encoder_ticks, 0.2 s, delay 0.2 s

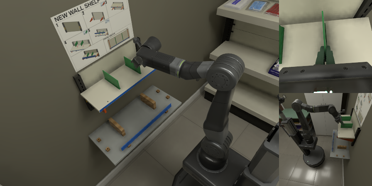R joints -9 12 78 -7 53 11, 603 1 1169, 61 0 -79, 1 -100 0, 3. Torso joints 377. Base. Camera -109 535 1858, 56 -41 -72, -68 -72 -13
1944,2185,2935,1970,2649,2174,3,377,0,0,2048

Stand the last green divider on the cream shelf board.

1943,2185,2936,1970,2649,2174,19,377,0,0,2048
